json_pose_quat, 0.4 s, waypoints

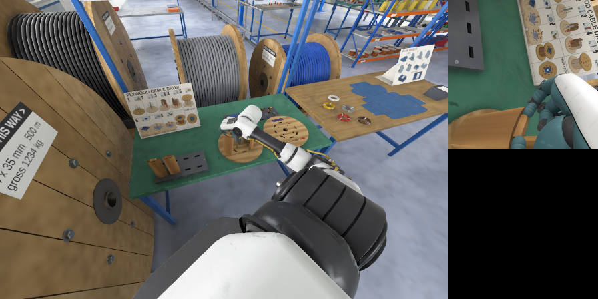R 455 -441 971, 13 -25 -96, 90 43 1, 15, tips 18 26 107, 18 66 108, 6 45 63, -10 43 56, -22 42 51. Base. Head -41 51. Camera 48 -56 1546, 47 -41 -78, -66 -76 0
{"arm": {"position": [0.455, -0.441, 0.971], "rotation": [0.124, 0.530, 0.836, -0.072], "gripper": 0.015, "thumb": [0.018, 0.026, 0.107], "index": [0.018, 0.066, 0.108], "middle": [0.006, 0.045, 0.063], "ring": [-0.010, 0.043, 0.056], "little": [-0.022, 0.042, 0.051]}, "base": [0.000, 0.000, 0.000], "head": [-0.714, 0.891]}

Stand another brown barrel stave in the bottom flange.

{"arm": {"position": [0.451, -0.489, 0.963], "rotation": [0.118, 0.570, 0.809, -0.076], "gripper": 0.000, "thumb": [0.018, 0.040, 0.100], "index": [0.020, 0.051, 0.100], "middle": [0.006, 0.044, 0.063], "ring": [-0.011, 0.043, 0.056]}}
